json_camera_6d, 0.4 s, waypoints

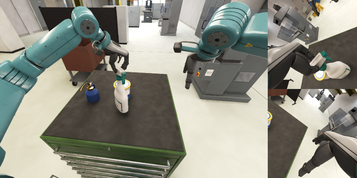R 215 -46 439, 0 78 63, 32 -59 74, 96, tips 15 -12 123, 21 106 124, 4 106 125. L -66 -91 501, -9 68 73, -83 35 -43, 18, tips 16 -28 124, 22 -61 125, 4 -62 126. Camera 528, 0 -78 -63
{"right": {"position": [0.215, -0.046, 0.439], "rotation": [-0.947, -0.201, 0.249, 0.320, -0.594, 0.738], "gripper": 0.096, "thumb": [0.015, -0.012, 0.123], "index": [0.021, 0.106, 0.124], "middle": [0.004, 0.106, 0.125]}, "left": {"position": [-0.066, -0.091, 0.501], "rotation": [0.543, 0.650, -0.532, -0.835, 0.348, -0.427], "gripper": 0.018, "thumb": [0.016, -0.028, 0.124], "index": [0.022, -0.061, 0.125], "middle": [0.004, -0.062, 0.126]}}

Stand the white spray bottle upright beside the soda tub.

{"right": {"position": [0.215, -0.046, 0.438], "rotation": [-0.947, -0.201, 0.249, 0.320, -0.594, 0.738], "gripper": 0.096, "thumb": [0.015, -0.012, 0.123], "index": [0.021, 0.106, 0.124], "middle": [0.004, 0.106, 0.125]}, "left": {"position": [-0.090, -0.094, 0.514], "rotation": [0.701, 0.570, -0.429, -0.702, 0.444, -0.557], "gripper": 0.004, "thumb": [0.017, -0.051, 0.116], "index": [0.021, -0.045, 0.119], "middle": [0.005, -0.054, 0.122]}}
